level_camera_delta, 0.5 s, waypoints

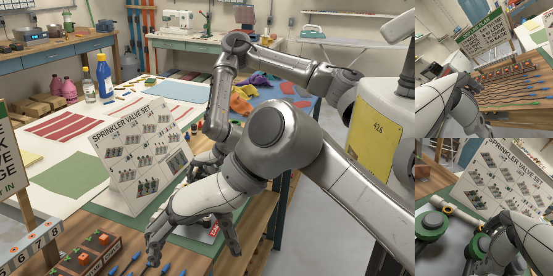R -13 661 931, 1 100 1, -86 0 51, 64, tips 12 11 134, 26 91 136, 7 91 136, -11 44 71. L -14 389 381, 0 100 0, 100 0 4, 104, tips 9 10 133, 25 -112 135, 7 -113 135, -11 -113 131. Base. Camera 1567, 0 46 89, 100 -1 0

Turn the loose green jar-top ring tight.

R500499501499400501474t502508500i499490500m500492500r500500499 L500500501500500500500 B500500500
